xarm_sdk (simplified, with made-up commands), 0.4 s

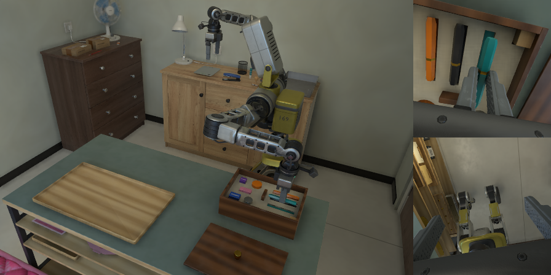R 390 -103 1246, 0 0 -100, 0 -100 0, 110. L -176 517 950, 0 0 -100, 2 100 0, 14. Base. Camera -264 1480 1747, 33 -79 -51, -91 -41 4
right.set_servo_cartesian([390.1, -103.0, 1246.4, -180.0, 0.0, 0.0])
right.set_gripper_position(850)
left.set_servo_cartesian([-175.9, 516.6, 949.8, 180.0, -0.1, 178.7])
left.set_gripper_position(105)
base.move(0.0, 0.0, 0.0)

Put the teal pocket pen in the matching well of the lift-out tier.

right.set_servo_cartesian([389.9, -102.9, 1246.4, -180.0, 0.0, 0.0])
left.set_servo_cartesian([-177.2, 517.5, 927.3, 180.0, -0.1, 179.2])
left.set_gripper_position(0)
base.move(-0.2, 0.0, 0.0)
